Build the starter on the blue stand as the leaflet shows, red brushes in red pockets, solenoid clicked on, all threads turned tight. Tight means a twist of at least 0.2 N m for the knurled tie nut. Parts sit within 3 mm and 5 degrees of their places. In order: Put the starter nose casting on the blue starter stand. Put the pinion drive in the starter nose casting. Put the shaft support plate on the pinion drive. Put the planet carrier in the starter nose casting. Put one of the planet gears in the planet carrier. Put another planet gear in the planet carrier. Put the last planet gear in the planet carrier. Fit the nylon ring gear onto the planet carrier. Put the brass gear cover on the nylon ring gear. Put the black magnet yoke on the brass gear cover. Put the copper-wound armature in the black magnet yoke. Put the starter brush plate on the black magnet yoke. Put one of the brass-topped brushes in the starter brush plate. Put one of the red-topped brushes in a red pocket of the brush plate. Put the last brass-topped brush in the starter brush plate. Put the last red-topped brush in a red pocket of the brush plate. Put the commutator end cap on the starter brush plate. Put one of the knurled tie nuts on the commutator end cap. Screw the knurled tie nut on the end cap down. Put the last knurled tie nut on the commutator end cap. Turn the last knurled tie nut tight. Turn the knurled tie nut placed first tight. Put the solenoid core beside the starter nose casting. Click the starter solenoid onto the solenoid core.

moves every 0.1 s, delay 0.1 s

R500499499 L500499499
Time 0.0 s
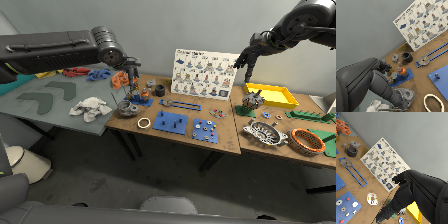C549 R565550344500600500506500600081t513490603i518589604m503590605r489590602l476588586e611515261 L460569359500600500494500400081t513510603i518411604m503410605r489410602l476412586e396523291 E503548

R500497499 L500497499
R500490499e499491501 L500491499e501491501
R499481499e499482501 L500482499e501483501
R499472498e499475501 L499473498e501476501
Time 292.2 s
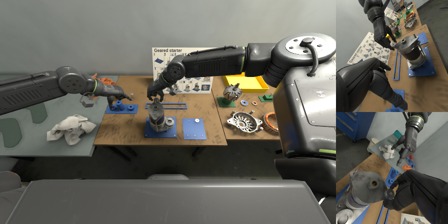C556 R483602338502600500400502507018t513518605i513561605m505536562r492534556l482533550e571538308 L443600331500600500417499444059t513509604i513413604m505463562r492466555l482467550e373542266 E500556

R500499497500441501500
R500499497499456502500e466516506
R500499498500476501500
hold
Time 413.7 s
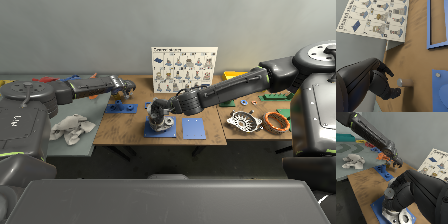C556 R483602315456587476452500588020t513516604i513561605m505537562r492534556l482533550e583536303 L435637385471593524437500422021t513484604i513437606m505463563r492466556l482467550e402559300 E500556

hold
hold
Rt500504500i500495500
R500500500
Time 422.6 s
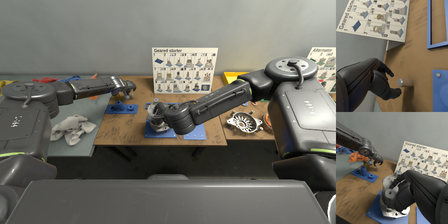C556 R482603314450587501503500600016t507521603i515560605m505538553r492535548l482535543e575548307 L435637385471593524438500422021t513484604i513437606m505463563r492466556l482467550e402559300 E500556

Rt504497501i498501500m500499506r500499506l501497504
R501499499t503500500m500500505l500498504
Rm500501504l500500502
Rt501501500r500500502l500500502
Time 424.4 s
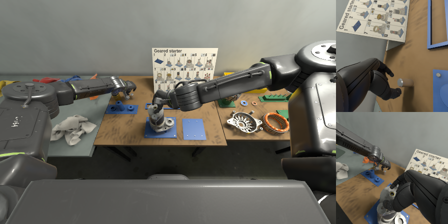C556 R483594321452587487474501597020t512517604i513562605m505537562r492533556l482533550e582537304 L435638385471593524437500422021t513484604i513437606m505463563r492466556l482467550e402559300 E500556

R501499518500477500500
R501499517500478500500
R501499518500478500500e481466500
R500498520501479501500e486487503
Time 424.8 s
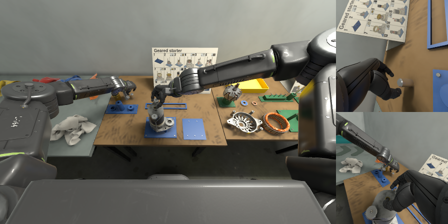C556 R483595327458587473448502585020t512517604i513562605m505537562r492533556l482533550e582530302 L435637385471593524438500422021t513484604i513437606m505463563r492466556l482467550e402559300 E500556

R499497521502479501500e499522506
R500498519501478501500e506548508
R501501516500478501500
R502504514500479501500
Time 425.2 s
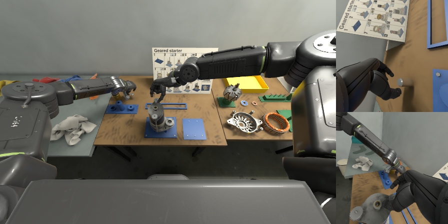C556 R483594335466587464428501569020t512517604i513562605m505537562r492533556l482533550e580532304 L435637385471593524438500422021t513484604i513437606m505463563r492466556l482467550e402559300 E500556

R501512509500485501500
R500520505
R500521501
R501517499
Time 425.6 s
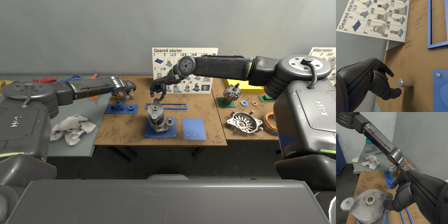C557 R484599338472586458417500556020t512517604i513562605m505537562r492533556l482533550e579546306 L435637385471593524438500422021t513484604i513437606m505463563r492466556l482467550e402559299 E500556

R501511499
R501506499
hold
hold
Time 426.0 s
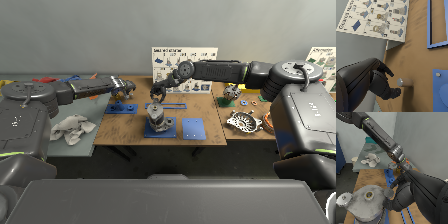C556 R484603338472586458417500556020t512517604i513562605m505537562r492533556l482533550e578549306 L435637385471593524438500422021t513484604i513437606m505463563r492466556l482467550e402559299 E500556

hold
R500500498500499500500t500504500i500496500
R499499498i500495500
Rt500504500
Rt501504500i500495500
Rt501504500i500495500
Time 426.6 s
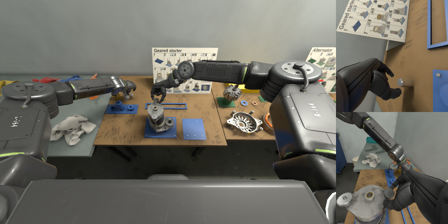C556 R483603338472586458417500556016t512519604i513558605m506537562r492533556l482533550e578549306 L435637385471593524438500422021t513484604i513437606m505463563r492466556l482467550e402559300 E500556

R500500498501501500500t501504500i500499500
R501500498501507500500t500499500i500498500
R501500498501514500500t501511497i502487496m500500499r500500499l500500499e504481498
R501500498500518500500t502523492i504476490m500500497r500500497l501500498
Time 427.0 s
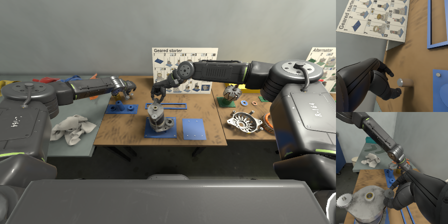C557 R483603338471587459418500558014t513521604i513557606m506537562r492533556l482533550e578548306 L435638385471593524437500422021t513484604i513437606m505463563r492466556l482467550e402559299 E500556

R501500497500520500500t503531487i506469485
R501500497500521500500t503527490i504473488m500500497l501500498
R501500497500520500500t504528489i504472487m500500497r500500498l501500498e477444498
R502501497500518500500t505529488i505471486r500500498
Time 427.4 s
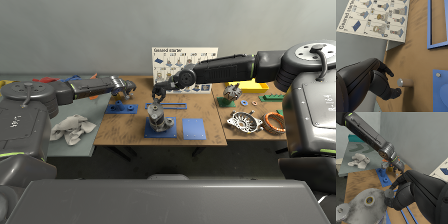C556 R483602338463587467434500575010t511523604i513555605m506537559r492533553l483533548e577535306 L435637385471593524437500422021t513484604i513437606m505463563r492466556l482467550e402559300 E500556

R501501496499516500500m500500497r500500498l500500498e500494499
R501501497500517501500r499500498l500500498e516524500
R502501498500519501500
R502501498501521501500t508527489m500500498r500500498l500500498
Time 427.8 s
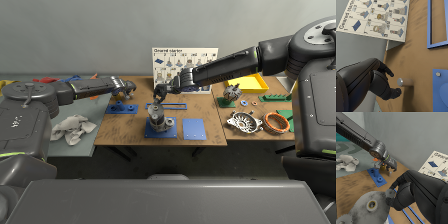C556 R484603337457587475451501587009t509525603i513556605m506537555r492533551l483533546e576529305 L435638385471593524437500422021t513484604i513437606m505463563r492466556l482467550e403559300 E500556

R501501498501522500500
R501501498501522500500
R501501498501522500500t510527489m500501499r500501499l500501499
R501501498500522501500
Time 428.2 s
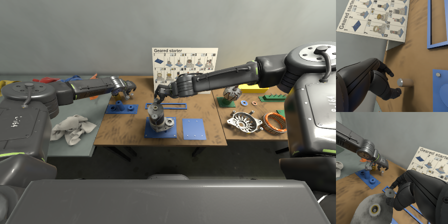C556 R483603338453587487474500596009t509525603i514556606m506537554r492533549l482533544e580539305 L435638385471593524438500422021t513484604i513437606m505463563r492466556l482467550e402559300 E500556

R501500498500522501500
R501500498501518501500
R501500499501512500500r499501499l500501500
R501500499
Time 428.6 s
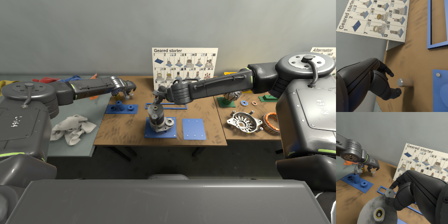C556 R483603337450587499498500600010t510524603i514556605m506538553r492534548l482534543e578545306 L435638385471593524438500422021t513484604i513437606m505463563r492466556l482467550e402559300 E500556

hold
hold
hold
hold
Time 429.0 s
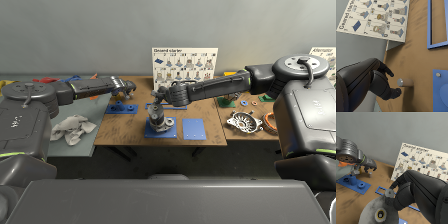C556 R484603338450587501503500600010t511524603i514556605m506538553r491535548l482535543e578545306 L435637385471593524438500422021t513484604i513437606m505463563r492466556l482467550e402559300 E500556

Rt509528488i505469485r500501499
R501500500
R501500500500500500500
hold
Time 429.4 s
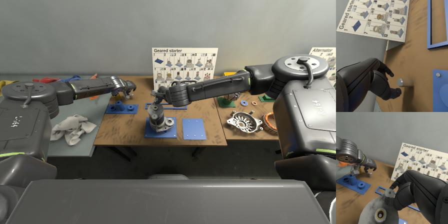C556 R484603338450587502503500600010t512524604i513555605m506538553r491536547l482535543e578546306 L435638385471593524438500422021t513484604i513437606m505463563r492466556l482467550e402559300 E500556

R500500499
Re497496501
R500500499
Rt504517495i503483494
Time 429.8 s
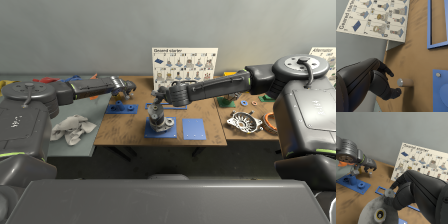C556 R484603338450587501503500600011t514523604i513555605m506538553r491536547l482535543e578545306 L435638385471593524438500422021t513484604i513437606m505463563r492466556l482467550e402559300 E500556

Rt500502500i500498500
Rt500499500i500501500
Rt500499500i500502500
Rt500499500i500502500
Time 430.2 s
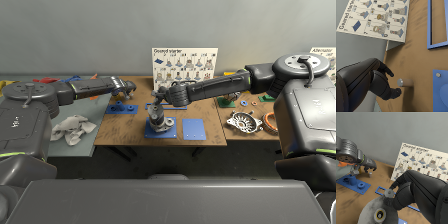C556 R484603338450587502503500600013t513522604i513556606m506538553r491536547l482535543e577545306 L435638385471593524438500422021t513484604i513437606m505463563r492466556l482467550e402559300 E500556

Rt500498500i500502500
Rt500495500i500504500m500499503r500499502l500499502
Rt499494500m500499506r500498505l500499503
Rm500498506r500500504l500499502
Rt498496501i499501500m500499506r500500503l501499504
